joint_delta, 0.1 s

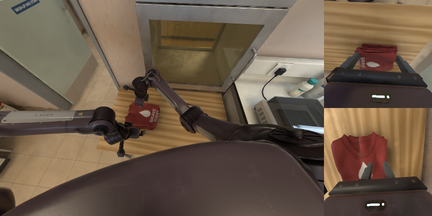R joints 38 -4 -25 62 -83 -75 -138, 547 14 129, 15 11 -98, 91 -41 9, 33. L joints 87 38 -117 130 -57 -40 149, 358 83 156, 34 -15 -93, 40 92 0, 110. Torso joints 786. Base. Camera 122 -16 741, 50 -13 -86, -26 -97 0

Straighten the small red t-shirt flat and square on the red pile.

R461542498577503522498500 L500500500500500500500501 B500500500
